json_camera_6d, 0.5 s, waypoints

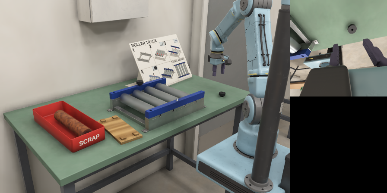R 367 -120 1476, 2 92 39, 79 -25 56, 56. Base. Camera 589, -1 -93 -38
{"arm": {"position": [0.367, -0.120, 1.476], "rotation": [-0.609, -0.298, 0.735, 0.793, -0.248, 0.557], "gripper": 0.056}, "base": [0.000, 0.000, 0.000]}

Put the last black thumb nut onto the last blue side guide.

{"arm": {"position": [0.409, -0.054, 1.506], "rotation": [-0.818, -0.208, 0.537, 0.575, -0.317, 0.754], "gripper": 0.056}, "base": [0.000, 0.000, 0.000]}
